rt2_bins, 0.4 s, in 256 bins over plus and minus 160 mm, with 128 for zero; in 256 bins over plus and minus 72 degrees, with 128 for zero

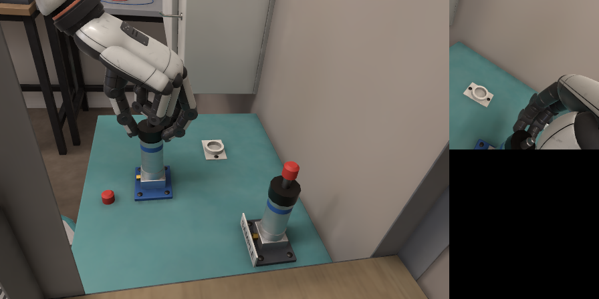R 580 -123 136, 0 1 -100, 100 10 0, 36, tips 20 37 176, 34 94 177, 8 94 177, -14 60 80, -31 60 72. Camera 663 -579 450, 8 79 -61, 99 -2 11

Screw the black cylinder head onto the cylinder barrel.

0 128 128 128 129 129 92 216 128 128 128 128 128 128 128 128 128 128 128 128 128 128 128
